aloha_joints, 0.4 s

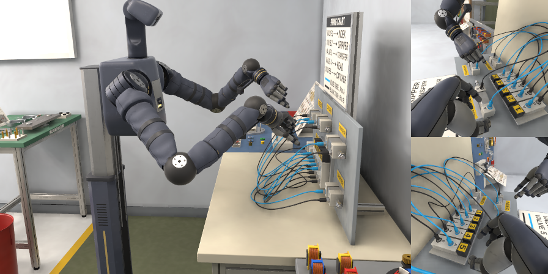R joints 42 35 -34 107 59 -60 -66, 616 -117 230, 77 3 -64, -3 100 1, 21, tips 15 22 124, 15 72 126, 6 43 72, -10 40 65, -21 39 56. L joints 53 35 -35 111 62 -68 -58, 601 107 313, 77 -2 -64, 4 100 1, 21, tips 15 -21 124, 15 -72 125, 7 -43 72, -10 -40 62, -21 -40 56. Torso joints 769. Base. Camera 473 -1475 604, -12 96 -26, 99 11 -3
[0.926, 0.618, -0.605, 1.940, 1.078, -1.195, -1.007, 0.22, 0.015, -0.021, 0.124, 0.015, -0.072, 0.125, 0.007, -0.043, 0.072, -0.010, -0.040, 0.062, -0.021, -0.040, 0.056, 0.731, 0.609, -0.585, 1.868, 1.027, -1.041, -1.153, 0.22, 0.015, 0.022, 0.124, 0.015, 0.072, 0.126, 0.006, 0.043, 0.072, -0.010, 0.040, 0.065, -0.021, 0.039, 0.056, 0.769, 0.000, 0.000, 0.000]

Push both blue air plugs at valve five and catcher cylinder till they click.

[0.790, 0.822, -0.478, 2.193, 1.155, -1.202, -0.909, 0.23, 0.015, -0.021, 0.124, 0.015, -0.071, 0.125, 0.007, -0.043, 0.074, -0.010, -0.040, 0.065, -0.022, -0.040, 0.059, 0.587, 0.794, -0.455, 2.183, 1.051, -1.102, -0.998, 0.22, 0.015, 0.021, 0.124, 0.015, 0.072, 0.126, 0.006, 0.044, 0.074, -0.010, 0.040, 0.066, -0.021, 0.039, 0.059, 0.770, 0.000, 0.000, 0.000]
